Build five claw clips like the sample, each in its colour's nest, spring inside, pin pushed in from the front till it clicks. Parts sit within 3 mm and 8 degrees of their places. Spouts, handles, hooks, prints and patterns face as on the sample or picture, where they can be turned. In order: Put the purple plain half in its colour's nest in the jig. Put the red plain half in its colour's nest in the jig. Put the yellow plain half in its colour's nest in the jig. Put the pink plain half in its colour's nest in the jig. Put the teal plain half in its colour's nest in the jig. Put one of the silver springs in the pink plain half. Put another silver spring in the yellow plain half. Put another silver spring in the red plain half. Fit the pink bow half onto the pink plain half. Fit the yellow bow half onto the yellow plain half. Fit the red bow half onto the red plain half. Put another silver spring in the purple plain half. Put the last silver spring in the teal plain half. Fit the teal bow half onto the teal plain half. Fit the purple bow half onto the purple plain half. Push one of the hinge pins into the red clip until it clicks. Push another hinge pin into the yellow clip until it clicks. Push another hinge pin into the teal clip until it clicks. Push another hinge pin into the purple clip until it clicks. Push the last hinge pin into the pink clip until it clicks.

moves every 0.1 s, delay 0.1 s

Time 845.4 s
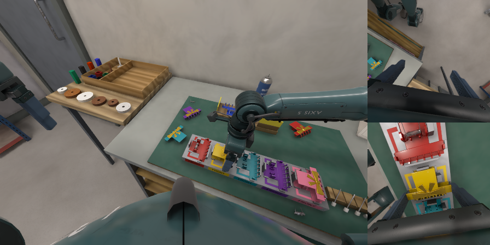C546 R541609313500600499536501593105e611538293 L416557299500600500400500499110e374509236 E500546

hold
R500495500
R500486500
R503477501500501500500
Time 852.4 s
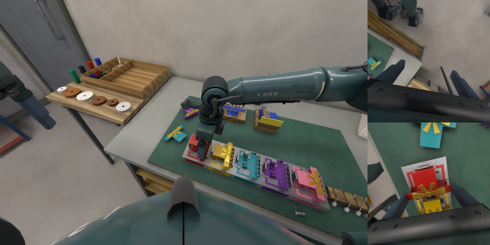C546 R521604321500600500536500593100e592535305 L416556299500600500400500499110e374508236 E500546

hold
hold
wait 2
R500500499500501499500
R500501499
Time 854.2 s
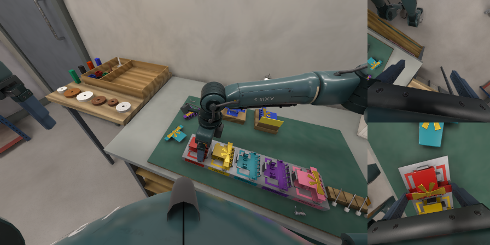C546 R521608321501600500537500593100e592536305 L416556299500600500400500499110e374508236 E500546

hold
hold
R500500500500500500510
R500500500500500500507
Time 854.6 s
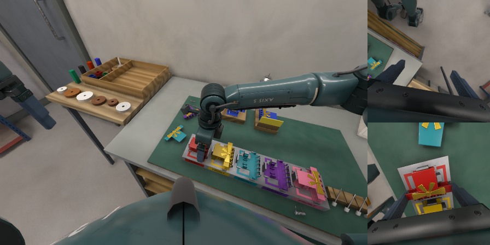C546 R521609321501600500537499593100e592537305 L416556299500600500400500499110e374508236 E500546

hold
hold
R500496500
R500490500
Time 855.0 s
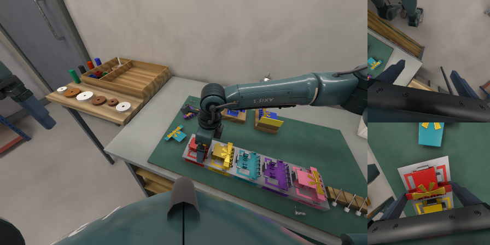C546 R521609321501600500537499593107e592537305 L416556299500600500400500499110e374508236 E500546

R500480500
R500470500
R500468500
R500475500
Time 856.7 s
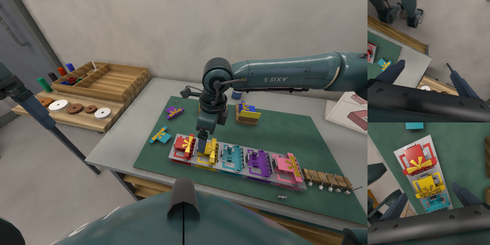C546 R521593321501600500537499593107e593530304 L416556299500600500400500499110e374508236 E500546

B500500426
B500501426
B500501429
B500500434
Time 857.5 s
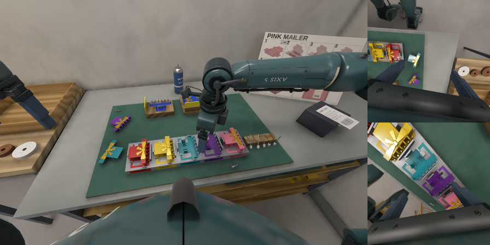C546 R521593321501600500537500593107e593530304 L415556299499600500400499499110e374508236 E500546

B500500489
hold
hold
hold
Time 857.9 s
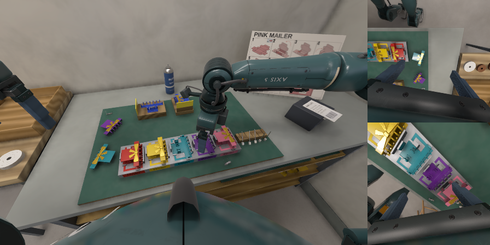C546 R521593321501600500537500593107e593530304 L416556299500600500400500499110e374508236 E500546

hold
R502500499500498500460
R505500498500495500460
R509500496500490500460
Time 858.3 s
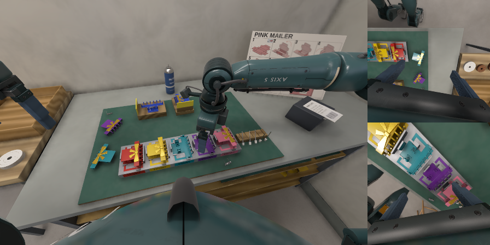C546 R521593320501600500535500594106e593530304 L416556299500600500400500499110e374508236 E500546

R513500493500485500460
R517500491500480500460
R520500490500477500460
R522500490499476500460
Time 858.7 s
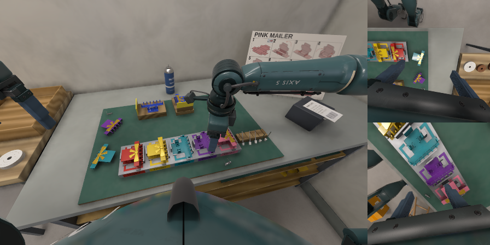C546 R527593318501600501515499599070e599530301 L416556299500600500400500499110e374508236 E500546

R522500490499477500460
R521502490500477500465
R520506490500477500500
R518515491499479500500
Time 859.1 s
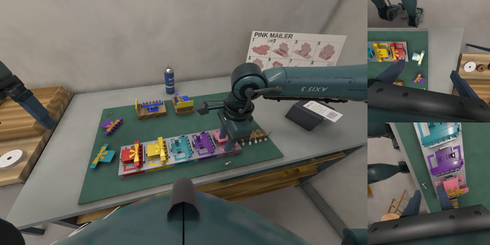C546 R536593314500600501479499598034e608532295 L416556299500600500400500499110e374508236 E500546

R515525493499483500500
R510532495500489500500e508511494
R506534497500494500500
R502527498500497500500
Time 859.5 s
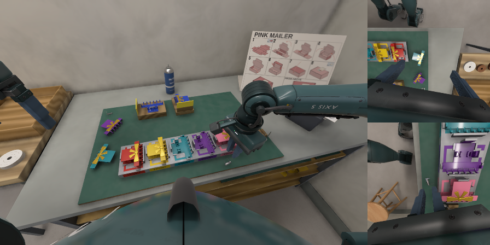C546 R543605310500600500454500589017e614538290 L416556299500600501400500499110e374508236 E500546

R501517500
R500508500
R500504500
hold
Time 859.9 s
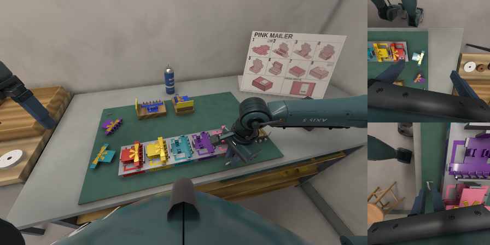C546 R543612310500600500453500588017e614540290 L416556299500600500400500499110e374508236 E500546

hold
hold
R499504500502500501497
R499508500504500502500
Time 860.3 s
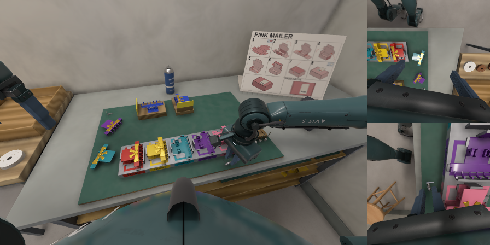C546 R543612310500600500453500588017e614540290 L416556299500600500400500499110e374508236 E500546

R499510500503500502500
R500510500
R500508500
R500505500
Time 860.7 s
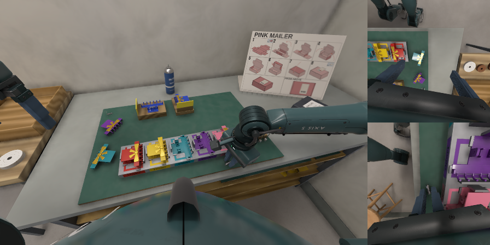C546 R543617310498600504453496588014e614543290 L416556299500600500400500499110e374508236 E500546

hold
R500501500500500500486
R500500500498500499500
R500500500496500498500
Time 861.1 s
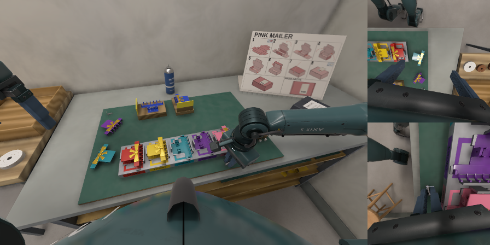C546 R543617310498600504453496588008e614543290 L416556299500600500400500499110e374508236 E500546

R499500500497500498500
hold
hold
hold
R499491501500499500500
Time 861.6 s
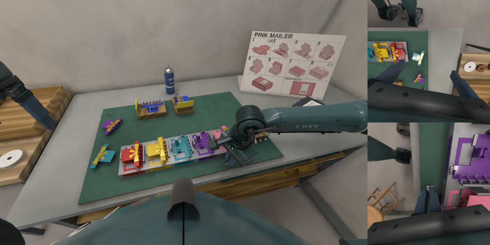C546 R543617310500600500453500588007e613543291 L416556299500600500400500499110e374508236 E500546

R498479502500496500500
R493467505500489500500
R487463509500481500500
R480472515500471500500
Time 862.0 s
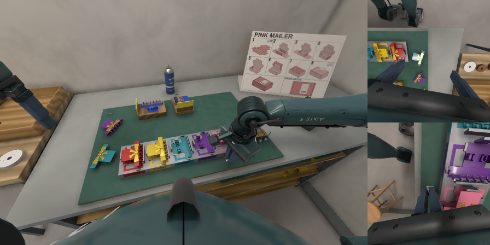C546 R541609311500600500446500584007e612539292 L416556299500600500400500499110e374508236 E500546

R476485518499463500500e477489518
R473494520500459500500
R472498521500457500500
R472500520500458500500
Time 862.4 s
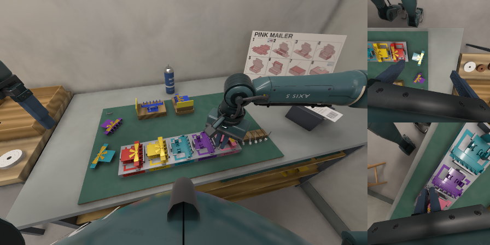C546 R532600318500600500411500546007e603534299 L416556299500600500400500499110e374508236 E500546

R473501519501460500500
R478502515501467500500
R484504511500475500500
R491508507500485500500
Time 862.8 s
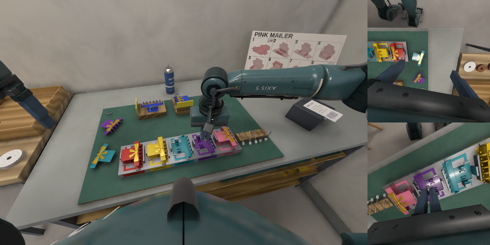C546 R520601326500600500400500490007e591536305 L416556299500600500400500499110e375508236 E500546

R496512503500493500500
R499511501
R500507500
R501504500
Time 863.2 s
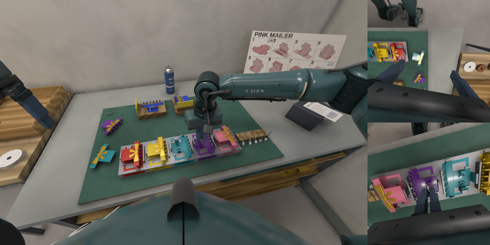C546 R518605328500600500403500476007e588538307 L416556299500600500400500499110e374508236 E500546

R501503500
R500502500
R500502500
hold
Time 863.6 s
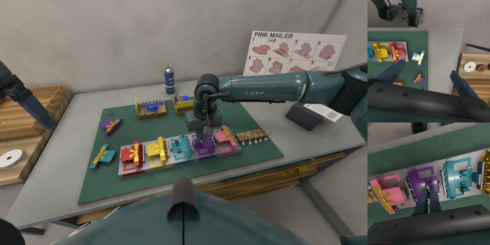C546 R518606328500600500403500476007e588539307 L416556299500600500400500499110e374508236 E500546

hold
hold
R499501499
R499502499
R499504499
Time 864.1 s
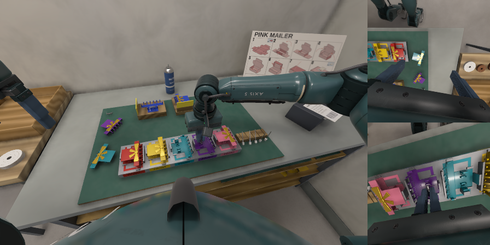C546 R518607328500600500403500476007e588539307 L416556299500600500400500499110e374508236 E500546

R500504500
R500504500
R500503500
hold
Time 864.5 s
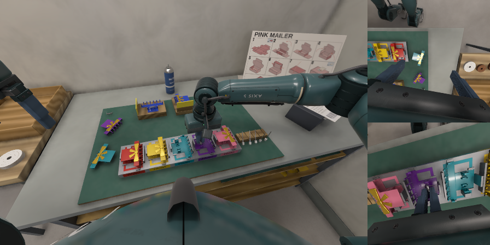C546 R518609328500600500403500476007e588540307 L416556299500600500400500499110e374508236 E500546

hold
hold
R500500500500500500510
R500500500500500500507
hold
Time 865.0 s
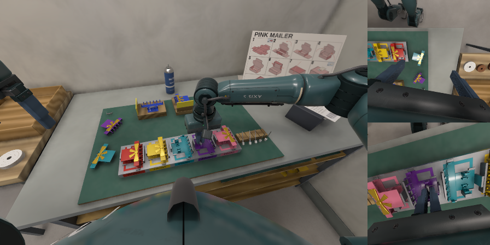C546 R518609328500600500403500476011e588540307 L416556299500600500400500499110e374508236 E500546

hold
R500495500
R500486500
R501475501500502500500e504484498
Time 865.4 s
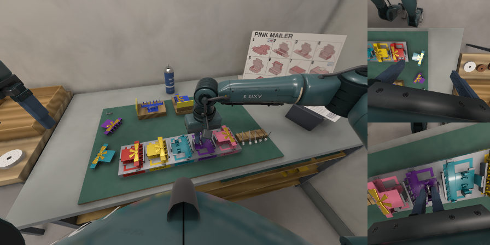C546 R518608328500600500403500476014e588540307 L416556299500600500400500499110e374508236 E500546

R504465501500506500500
R510467501500514500500
R516479500500523500500
R521491501500531500500
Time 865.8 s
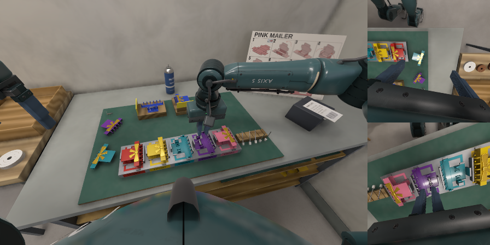C546 R521594328500600500400500491014e592532305 L416556299500600501400500499110e374508236 E500546

R526497501500537500500
R528500502500541500500
R528500502500542500500e520496487
R528500501500542500500
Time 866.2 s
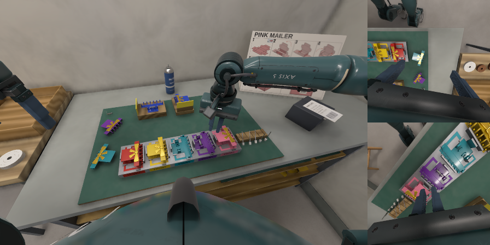C546 R532593329500600500411500546014e601531299 L416556299500600500400500499110e374508236 E500546

R528500501500542500500
R528501502500541500500
R528500502500541500500
R528500501500542500500
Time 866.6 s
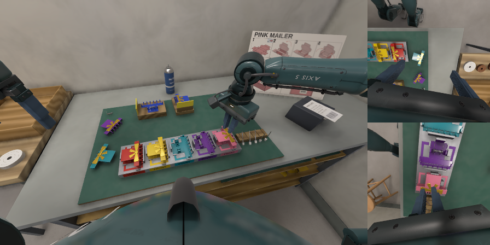C546 R542593329500600500449500586014e608531295 L416556299500600500400500499110e374508236 E500546

R528500501500542500500e516497484
R528500502500542500500
R528500502500541500500
R529500501500541500500
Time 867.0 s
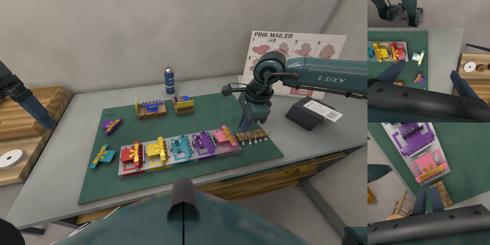C546 R556593330500600500517500598014e618531286 L416556299500600500400500499110e374508236 E500546

R529500501500542500500
R528500502500542499500
R528500502500541499500
R526500502500539500500e510498485
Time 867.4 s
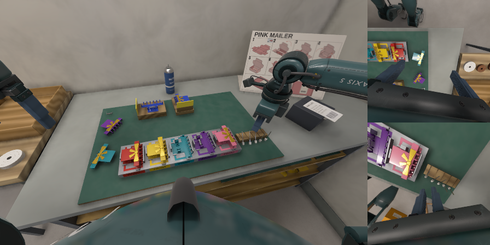C546 R569593331500600500572500569014e623533279 L416556299500600501400500499110e374508236 E500546

R523500501500535500500
R518500501500527500500
R512500501500518500500
R506500501500510500500
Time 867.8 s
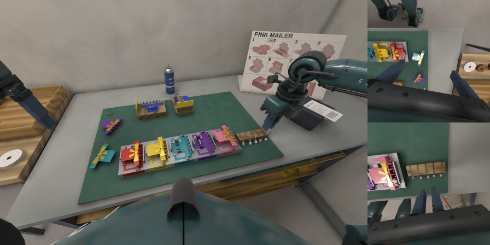C546 R578593331500600500596500529014e626532274 L416556299500600500400500499110e374508236 E500546

R502500500
hold
hold
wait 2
L498501500500501500500
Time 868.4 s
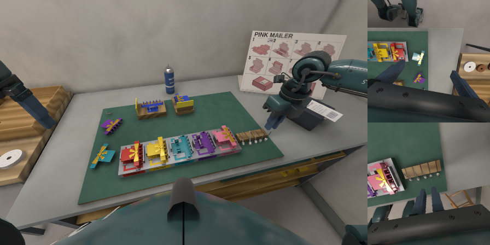C546 R579593331500600500597500524014e626532274 L416556299500600500400500499110e374508236 E500546

L494503501501502499500e497505497
L490505501501503498500e495510494
L486507501501505498500e494514493
R500500500 L484510502501507498500e493519493
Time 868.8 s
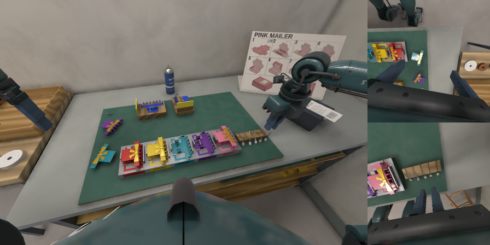C546 R579593332500600500597500524014e626532274 L412558299502600501400502503110e373511235 E500546

L484513502502509498500e493522494
L485516503502511497500e492526494
L486519504501514497500e493529500
L489523506501517497500e494530503
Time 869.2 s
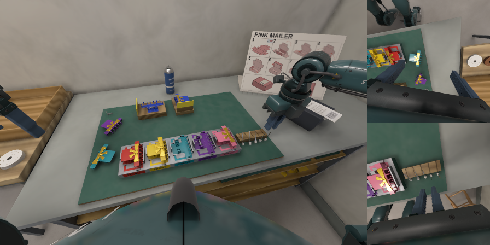C546 R579593332500600500597500524014e626532274 L406564300506600503402506518110e370521232 E500546

L494525508501519498500e494533506
L498525510502521498500e496531512
L503524512502523499500
L507523514501524500500e499529521
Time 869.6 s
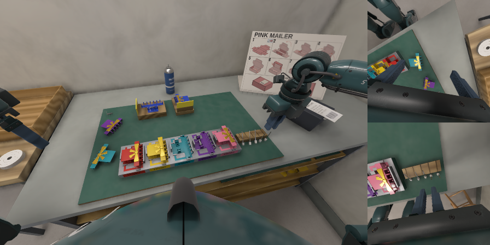C546 R579593332500600500597500524014e626532274 L404576305511599503414508550110e368537237 E500546

Re499498500 L510522515501524501500e502526524
L512519516502525502500e503519524
L513515516502525504500e505515526
L513512515501523504500e506511526
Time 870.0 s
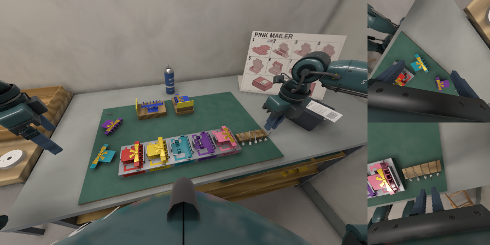C546 R579593332500600500597500524014e626532274 L409585312508600500439505579110e369547247 E500546

L512510514501520504500e506505523
L510507512501517504500e505502519
L508504509501514504500e505501516
L506503507501510503500e504500512
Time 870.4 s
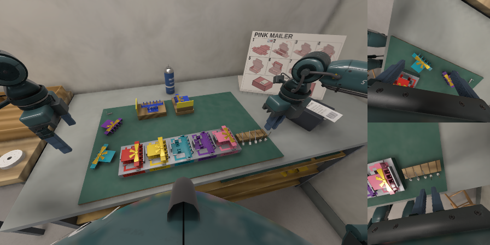C546 R579593331500600500597500524014e626532274 L413588317502600500462501592110e371549256 E500546

L504502504500506502500
hold
hold
L499502506501500500460
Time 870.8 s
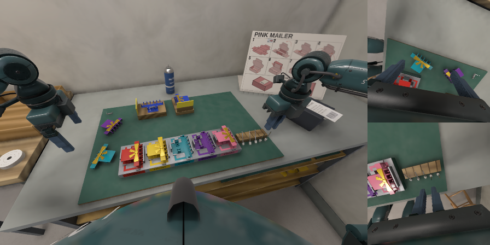C546 R579593331500600500597500524014e626532274 L414588318500600500467500594110e372549258 E500546

L499506513501500500460
L499511524501499500460
L498515535501499500460
L497518545501499500460
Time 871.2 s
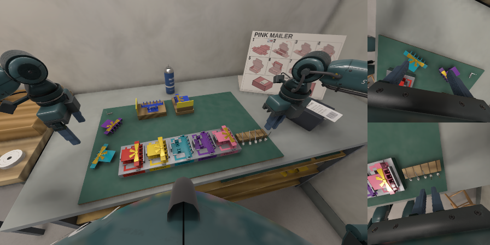C546 R579593332500600500597500524014e626532274 L414591326500600501466499594087e373550262 E500546

L497520552502499500460
L497520556502498501460
L497519556502498501460
L497519556503498501462
